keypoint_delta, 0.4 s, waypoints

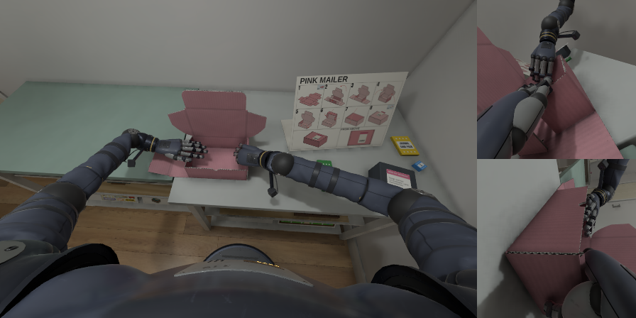R 31 621 404, 0 74 67, -100 -6 6, 19, tips 15 32 124, 21 66 126, 4 65 126, -13 62 122, -28 63 109. L -213 647 392, 47 88 -7, -88 47 2, 26, tips 49 -106 73, 26 -141 101, 4 -153 102, -17 -145 97, -40 -121 88. Base. Head 4 58. Camera 1458, 0 85 53, 100 0 0

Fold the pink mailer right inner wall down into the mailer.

R499500503481499501519501499t504531486i499482494m500489495r500495498l500497500 L501519501490502490499500492t501503505i501497496m500500500l499502500 B500500500 E499499
